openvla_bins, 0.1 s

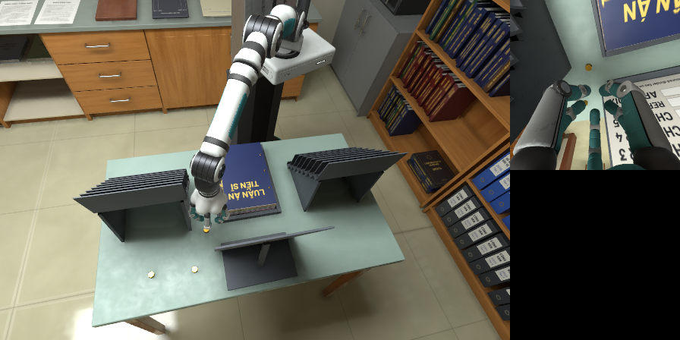R -143 147 894, -10 62 78, 56 68 -47, 33, tips 0 -24 147, 23 -8 147, 14 20 147, -14 20 146, -23 -8 147. Base. Camera 978, 8 -57 -82

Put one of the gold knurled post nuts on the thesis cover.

123 132 138 132 120 124 53 128 128 128 128 128 128 128 128 128 128 128 128 128 128 128 128 128 128
